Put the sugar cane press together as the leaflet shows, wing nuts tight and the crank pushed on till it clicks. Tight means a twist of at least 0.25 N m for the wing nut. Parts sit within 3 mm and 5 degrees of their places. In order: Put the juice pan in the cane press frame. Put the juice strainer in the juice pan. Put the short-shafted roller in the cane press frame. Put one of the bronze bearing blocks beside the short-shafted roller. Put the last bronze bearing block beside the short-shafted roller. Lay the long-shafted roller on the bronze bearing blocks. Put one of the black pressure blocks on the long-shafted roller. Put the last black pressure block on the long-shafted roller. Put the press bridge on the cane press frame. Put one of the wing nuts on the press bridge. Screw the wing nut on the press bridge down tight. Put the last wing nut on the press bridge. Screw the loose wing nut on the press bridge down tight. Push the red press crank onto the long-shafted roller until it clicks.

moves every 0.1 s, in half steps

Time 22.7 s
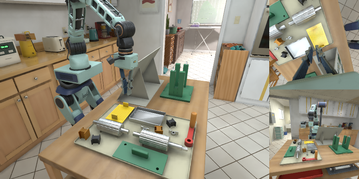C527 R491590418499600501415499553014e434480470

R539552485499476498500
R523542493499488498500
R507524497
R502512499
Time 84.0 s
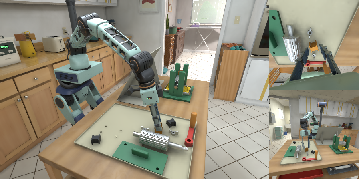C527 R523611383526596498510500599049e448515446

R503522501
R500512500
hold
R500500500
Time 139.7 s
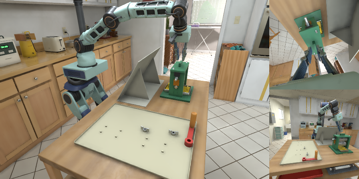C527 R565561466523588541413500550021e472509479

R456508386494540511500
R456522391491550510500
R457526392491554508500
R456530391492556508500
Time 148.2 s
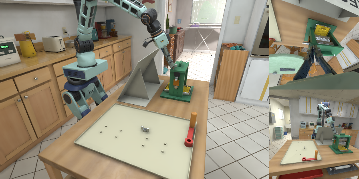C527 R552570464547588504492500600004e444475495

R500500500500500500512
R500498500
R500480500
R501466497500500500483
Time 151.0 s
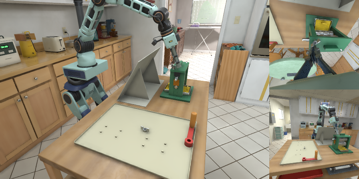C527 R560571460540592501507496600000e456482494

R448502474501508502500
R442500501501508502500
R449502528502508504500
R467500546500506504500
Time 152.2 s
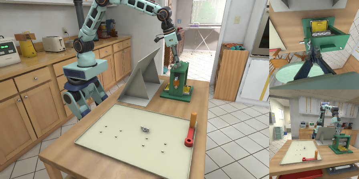C527 R562571464533594497524495597000e460483499

R471502447501508502500
R453502461501508502500
R445500493501506502500
R445500519499506503500
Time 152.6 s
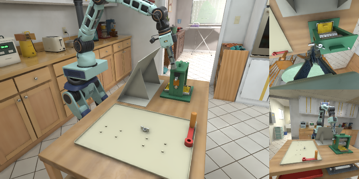C527 R553572458532595496529495595000e456480498

R461500542500506504500
R487500556500506504500
R513502557500508504500
R535502552502506504500
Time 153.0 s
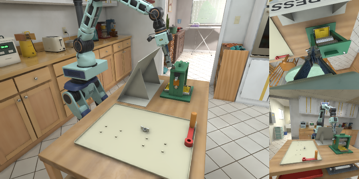C527 R551572469529595493535496594000e453476504

R554500529502506504500
R559502501502506504500
R551502472501506502500
R534500451500508500500
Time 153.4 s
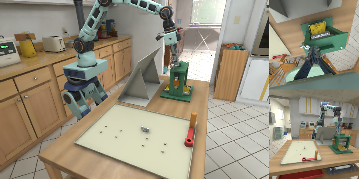C527 R562572468526596493540496592000e463483503

R506500443500508500500
R481500445500506500500
R458502457499506503500
R445500482499508503500
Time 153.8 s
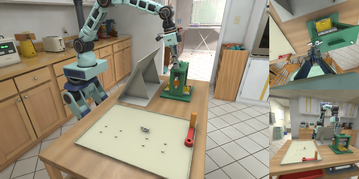C527 R557572458524597492545497589000e463484500

R445500513499508503500
R454500535501506502500
R478500551501506502500
R504500557500508504500
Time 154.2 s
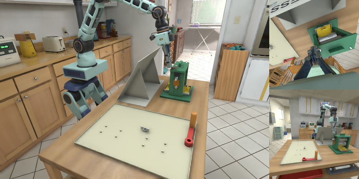C527 R549571465523597490550497587000e456478505

R530502550500508504500
R550502542502506504500
R559502510501506502500
R557502480501506502500
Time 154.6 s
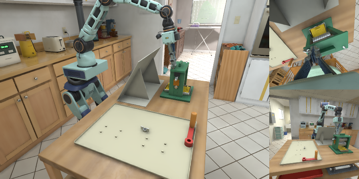C527 R559572471520597489555499584000e464482507

R540500457501506502500
R513502444499508503500
R487502443498508501500
R468504450500506500500
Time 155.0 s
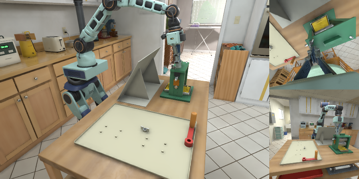C527 R561572460517598488559500581000e469489503

R458502468500506500500e472482486
R467498490498504501500
R507498510498502501500
R542500521500500500540
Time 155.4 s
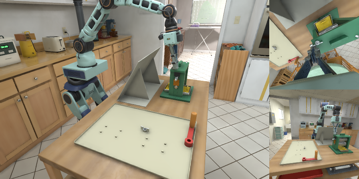C527 R557572458517598487561500579000e466487502

R537502517500500500540
R513502505500500500540
R500498500500500500540
R500498500500500500533
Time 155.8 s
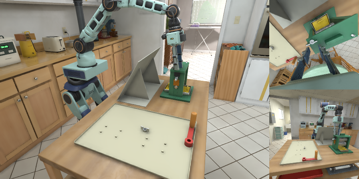C527 R562572460516598487561500579045e470490502

hold
hold
hold
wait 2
R487500510500490500500
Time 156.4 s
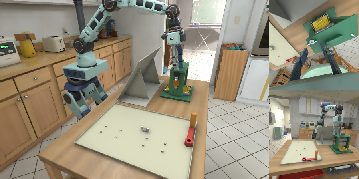C527 R562572460516598487561500579057e470490502

R473498518500480500500
R470496521500478500500
R475498519500480500476
R485502511
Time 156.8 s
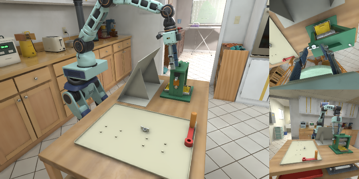C527 R557571464518598489550500586057e464484503

hold
hold
hold
hold
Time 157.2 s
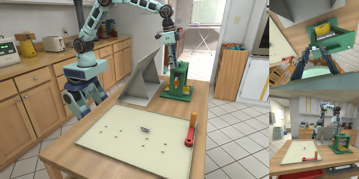C527 R556571465519598490548500588041e463483503

R500502500500502500500
R500500500500518500500
R500500500500536500500
R500500500500544500500
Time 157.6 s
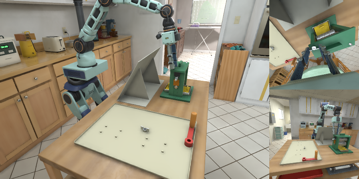C527 R556571465517598487559500581041e464483505

R500500500500544500500
R502500499500544500500
R502500499500544500500
R502500499500544500500
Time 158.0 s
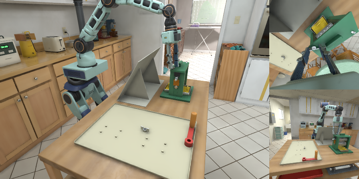C527 R556571465512598483582500557041e468485509

R502500499500544500500
R502500499500544500500
R502500499498544501500
R502500499498542501500
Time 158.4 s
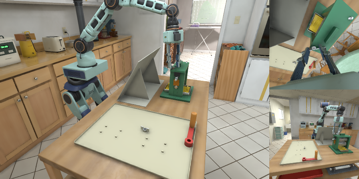C527 R556572465505598480597500526041e472488511

R502500499497544499500
R502498499497548499500
R504498498500552500500
R504498498500556500500
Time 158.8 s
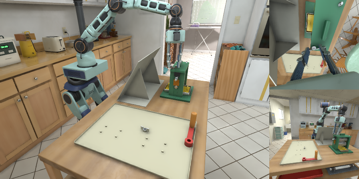C527 R556572465499598479600500496041e477493513

R504498498497552499500
R502498499497534499500
hold
hold
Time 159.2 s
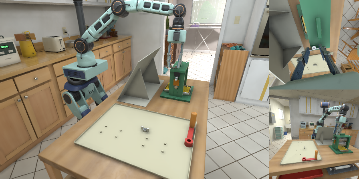C527 R556572465493598480594500467041e480497513

R503498501500502500513
hold
hold
hold
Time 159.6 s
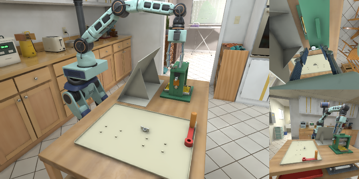C527 R557571465493598480594500466054e481498513

hold
hold
R500488500
R499470498
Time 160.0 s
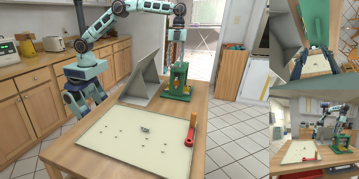C527 R557569465492598480594500466054e481498513

R493450488
R481444471500502500503
R463464438500504500500
R446496408498504501500
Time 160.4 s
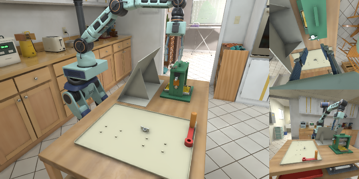C527 R551561456492598480593500464057e478495509

R438520394498506501500
R439530396498508501500
R439536398498510501500
R440540399498510501500
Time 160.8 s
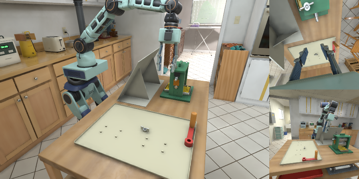C527 R537568433490597480591500458057e474494500

R440544399498508501500
R444546402498508501500
R442552403496508502500
R444554404496508502500
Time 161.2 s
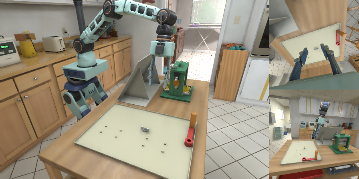C527 R524578411488597479588501453057e472499490

R445558406498508501500
R447562410497508499500
R452566418496508500500
R458566431
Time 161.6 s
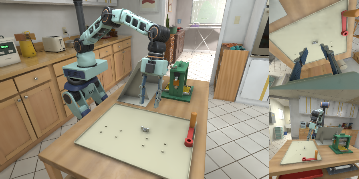C527 R513592392486597479585500447057e470509477

R473558453498502501500
R484544472
R495526487
R498514496
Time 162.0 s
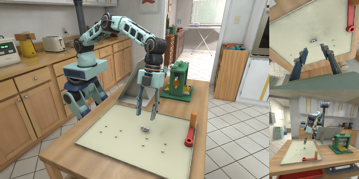C527 R510601386486597478585500447057e470515472

hold
hold
hold
hold
R500514500
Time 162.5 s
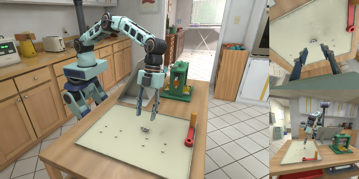C527 R510601386486597478585500447057e470515472

R497528499
R499546498
R499554498
R499550498
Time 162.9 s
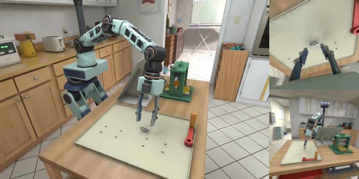C527 R510610386486597478585500447057e471519471

R499536498
R499526498
R499522498
R499514498
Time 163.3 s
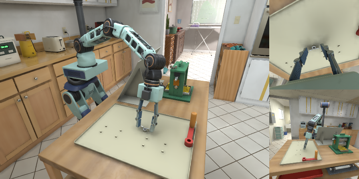C527 R509617386486597478585500447057e472522470

hold
hold
R500500500500500500475
R500500500
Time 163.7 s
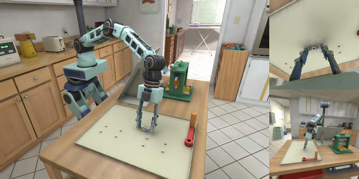C527 R509617386486597478585500447050e472523470

hold
hold
hold
hold
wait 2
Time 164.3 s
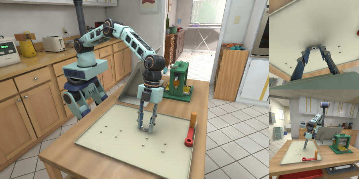C527 R509617386486597478585500447041e472523470

R500486500
R500472500
R501458502
R509446505
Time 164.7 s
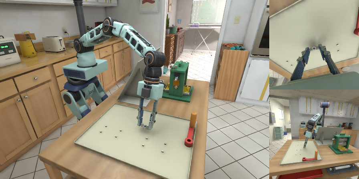C527 R509612386486597478585500447041e471520471

R532434524502494499500
R557428543503486501500
R575428559504474500500
R581438568507464501500
